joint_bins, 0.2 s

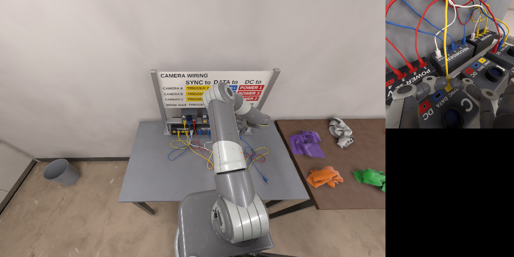R joints -2 70 -50 101 -40 -97 42, 648 -189 172, 55 46 -70, 20 74 64, 3, tips 0 -17 160, 30 127 155, 0 10 160, -30 126 155. Torso joints 925. Base. Camera 14 146 988, 61 -9 -79, -14 -99 0

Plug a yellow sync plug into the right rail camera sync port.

128 128 128 127 128 129 129 0 128 128 128 128 128 128 128 128 128 128 128 128 128 128 128 128
